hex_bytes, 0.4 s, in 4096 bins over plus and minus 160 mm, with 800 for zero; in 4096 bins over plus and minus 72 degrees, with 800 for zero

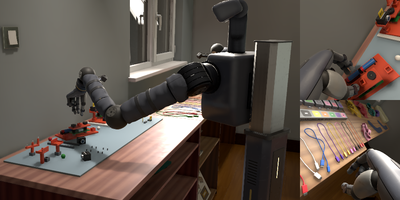R 377 340 2174, 9 100 2, -9 -1 100, 13, tips 15 27 124, 15 66 126, 7 44 74, -10 40 66, -22 39 60. L -335 426 1688, -1 100 0, 65 1 -76, 30, tips 15 -24 124, 24 -69 125, 6 -70 125, -10 -41 65, -21 -40 58. Base. Camera 551, 0 21 98, 100 -2 0

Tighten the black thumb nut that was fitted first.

800800800800800800DFF8008008008008008008008008008008008008008008006EA8169017FB80546DAF680080080080080080080080080080080081280E80D808800800800
